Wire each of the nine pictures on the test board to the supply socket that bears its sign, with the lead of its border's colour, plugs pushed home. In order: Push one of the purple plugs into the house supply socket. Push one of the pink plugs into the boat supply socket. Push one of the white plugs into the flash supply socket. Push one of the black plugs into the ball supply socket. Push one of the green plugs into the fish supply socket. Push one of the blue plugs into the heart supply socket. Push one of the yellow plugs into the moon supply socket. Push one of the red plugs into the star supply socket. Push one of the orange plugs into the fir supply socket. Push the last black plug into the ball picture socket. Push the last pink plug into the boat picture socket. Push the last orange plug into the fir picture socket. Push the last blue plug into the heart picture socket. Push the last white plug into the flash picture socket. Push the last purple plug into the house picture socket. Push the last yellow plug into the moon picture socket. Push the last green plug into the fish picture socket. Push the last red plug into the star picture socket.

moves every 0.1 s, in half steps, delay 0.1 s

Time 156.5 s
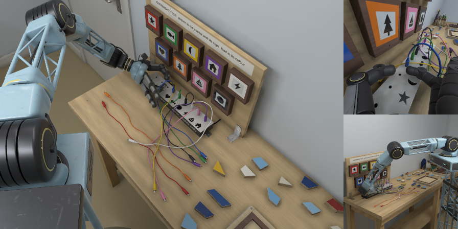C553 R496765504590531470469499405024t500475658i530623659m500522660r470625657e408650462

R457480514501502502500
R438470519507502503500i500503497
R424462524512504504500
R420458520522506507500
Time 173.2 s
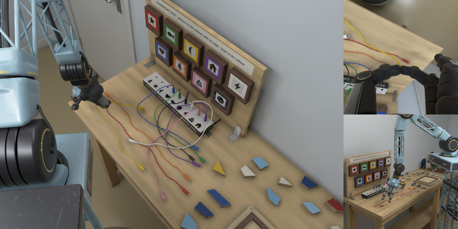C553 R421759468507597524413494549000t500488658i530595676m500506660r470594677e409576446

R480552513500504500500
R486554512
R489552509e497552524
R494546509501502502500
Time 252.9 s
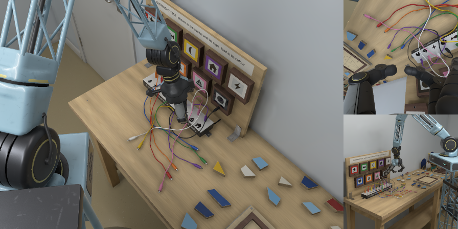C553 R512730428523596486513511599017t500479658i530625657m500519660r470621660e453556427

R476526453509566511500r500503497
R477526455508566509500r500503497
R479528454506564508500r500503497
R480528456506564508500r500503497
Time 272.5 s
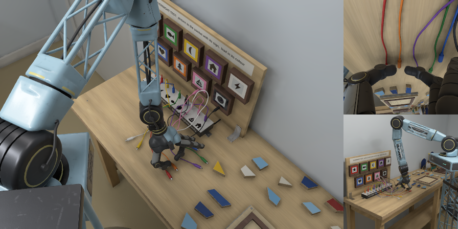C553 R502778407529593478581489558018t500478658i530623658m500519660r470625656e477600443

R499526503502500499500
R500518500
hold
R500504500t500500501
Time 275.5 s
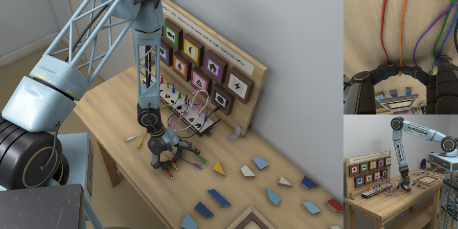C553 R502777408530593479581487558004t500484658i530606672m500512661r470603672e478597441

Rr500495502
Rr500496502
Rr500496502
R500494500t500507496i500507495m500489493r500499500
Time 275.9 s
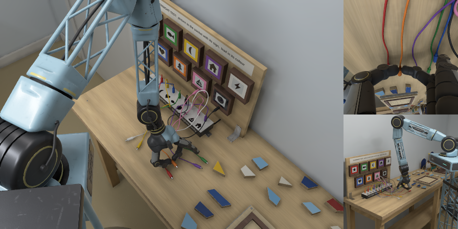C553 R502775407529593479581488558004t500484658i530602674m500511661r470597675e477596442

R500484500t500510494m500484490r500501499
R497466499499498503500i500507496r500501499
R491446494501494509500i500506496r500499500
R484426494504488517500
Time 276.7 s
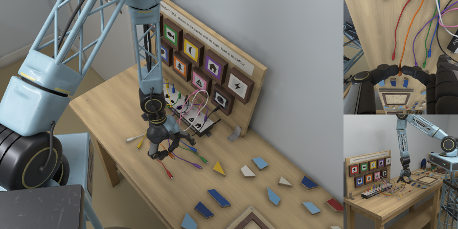C553 R497752408514598486571499570004t500484658i530604673m500511661r470595676e473567426

R489420584501454519500t500520487m500470478e412436494
R494436603497454509500t500520486m500469476e403460514
R494452614494454502500e404482525
R492464618492456496500e401498535
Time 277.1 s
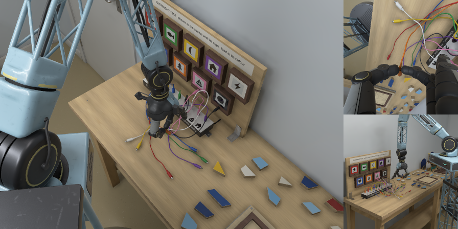C553 R494737426507599489545506589004t500484659i530602674m500511661r470595676e455557427

R492472615493460490500e397510540
R494478610494464487500
R492482601494464484500m500470477r500499500
R494484595494464480500m500469476e403524535
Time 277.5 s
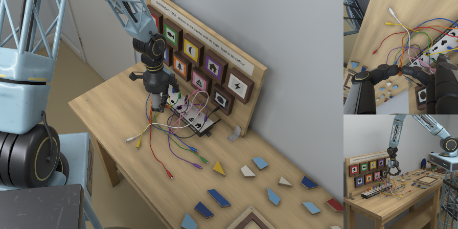C553 R493731449517598487519509598004t500484659i530602674m500511661r470595676e435560435

R493484594496464476500e397530532
R493488591495460470500t500519487m500471479e385540533
R494490588491456465500t500520485m500469476e372550532
R496496589490450463500e367568535
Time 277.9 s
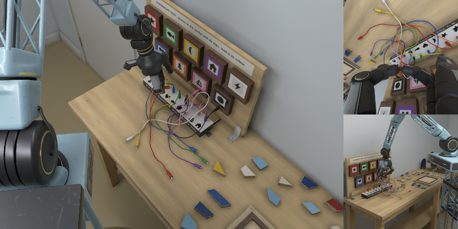C553 R493728468536593490494513599004t500484659i530602674m500511661r470594676e414567441

R502504590488446464500e365586535
R511526586489444469500e390600537
R523546585489444476500
R533564572492450484500
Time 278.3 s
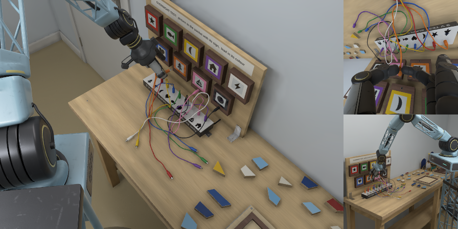C553 R494730487557582501462525589004t500484659i530602674m500511661r470594676e394585448

R535576556494458492500
R528580534494470502500
R517576518494482509500
R512564504491492516500
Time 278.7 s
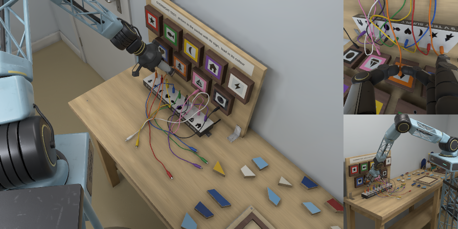C553 R500747498557581511440532574004t500484659i530602674m500511661r470594676e399599455

R504552499486498522500t500521485m500468475e616488509
R503534501484500523500e630474500
R502524499484500523500e625474494
R502512499488500518500e597478491
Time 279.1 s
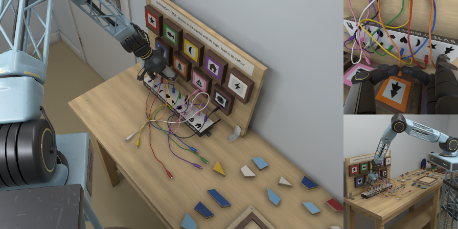C553 R500755498547588504436531570004t500484659i530602674m500511661r470594676e421596456

R500504500493500512500e562486492
R498502501
Rt500521486m500468476
Rt500518488i500505497m500472480r500498501
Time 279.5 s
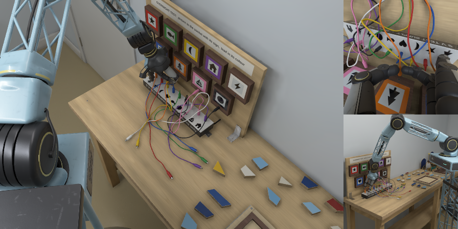C553 R500756498541591500434530569004t500484659i530602674m500511661r470594676e429594455

Rt500515491i500502499m500477485r500494503
Rt500512492m500482489r500495502
R504502502501500497500t500512493i500503498m500483490r500499500
R512502507500502493500r500502499
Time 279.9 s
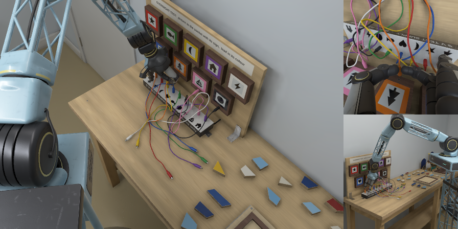C553 R500756498542591500434530569004t500484660i530604673m500510661r470589678e429595455

R515504512500502493500i500503498r500504499
R514502514
R515500512r500502499
R513500508i500504497
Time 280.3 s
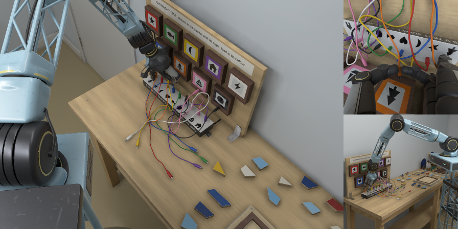C553 R503757501545590500435532569003t500484660i530604673m500510661r470593677e428597456

R509500506499500498500
R507500507
R507500507
Rt500515490m500480487r500501500
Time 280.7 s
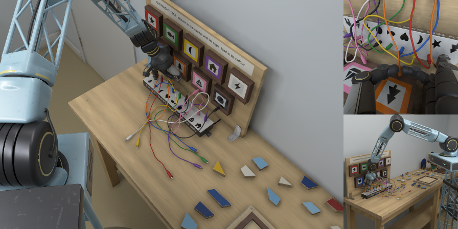C553 R505757502545589499436533569003t500484660i530602674m500510661r470594677e428599457

Rt500516489m500477485
Rt500518488m500474482
Rt500520486m500472479
Rt500522484m500469476
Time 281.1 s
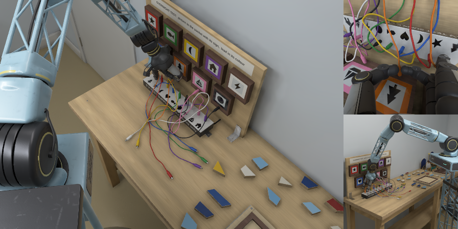C553 R505757502545589499436533569003t500484660i530602674m500510661r470595676e428599457

Rt500523483m500468475
hold
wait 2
R501498504500498500500
R499498506501496502500t500520486i500505497m500472479r500499500
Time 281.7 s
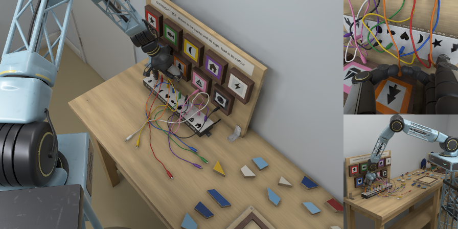C553 R505757502545589499436533569003t500484660i530602674m500510661r470595676e428599457

R498500508499494503500t500517489m500476484r500498501
R498500508499494503500t500514491m500481488
Rt500512492m500483490
Rt500511493m500485491r500500499
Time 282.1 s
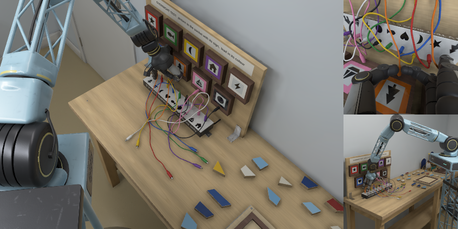C553 R504757502544590500433533567003t500484660i530606672m500510661r470593677e430598456

R499498506500498500500m500486492r500501499
Rt500510494m500487492
Rt500509494i500501499m500488493
R501500504
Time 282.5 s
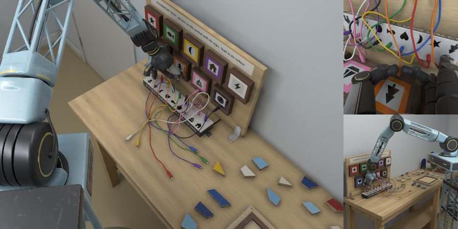C553 R504757502544590500433533567004t500484660i530605672m500510662r470594676e430598456

Rt500511493i500503498m500486491r500503499
R501498504t500517489i500506496m500477484r500506497
Rt500523484m500468475r500504498
Ri500503498r500501500
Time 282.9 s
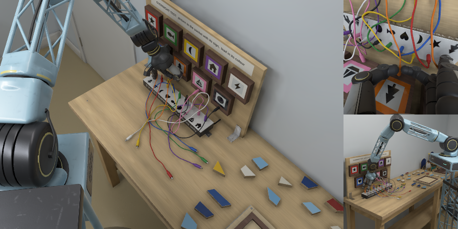C553 R504757502544590500433533567003t500484660i530607671m500510661r470598674e430598456

R500498507r500498501
R505498511m500467474r500497501
R510500515i500501499r500497501
R515500516
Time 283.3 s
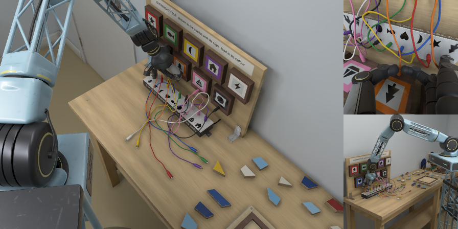C553 R505757503544590500433533567003t500484660i530605672m500510662r470595676e431598456

R517502518
R517502518
R511504512
R504500507
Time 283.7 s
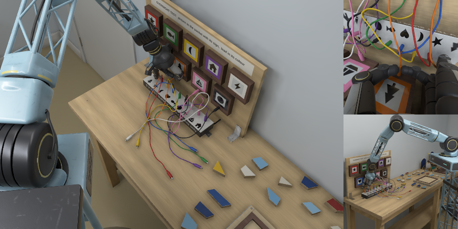C553 R506757503544590500433533566003t500484660i530603673m500510662r470595676e432599456

R502500503
R499500503
hold
hold
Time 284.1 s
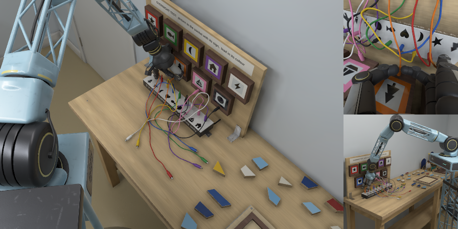C553 R506757503544590500433533566003t500484660i530603673m500510662r470595676e431598457

Rt500521485i500506496m500471477r500502499
Rt500511492i500509494m500485488r500513493
Rt500499497i500518487m500502496r500519490
Rt500495499i500520484m500509499r500523486
Rt500494499i500520484m500510499r500518487
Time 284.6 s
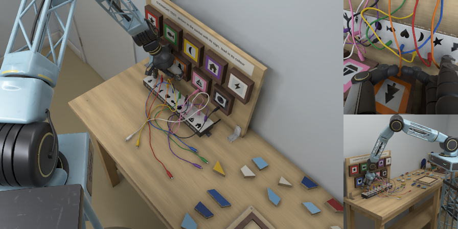C553 R506757503544590500433533566007t500483658i530616665m500513659r470614666e431598456

Rt500494499i500511490m500508501
Rt500498499i500506494m500503500
Ri500503497
Ri500502498m500499500
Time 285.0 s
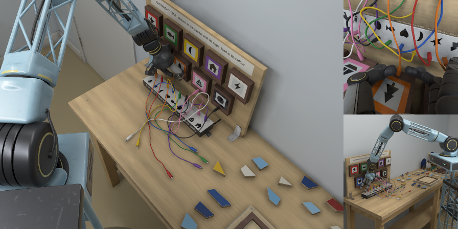C553 R506757504544590500433533566018t500478657i530622660m500519660r470624657e431598456

hold
R499498498
R496496498
R493490497
R489484498
R479470494
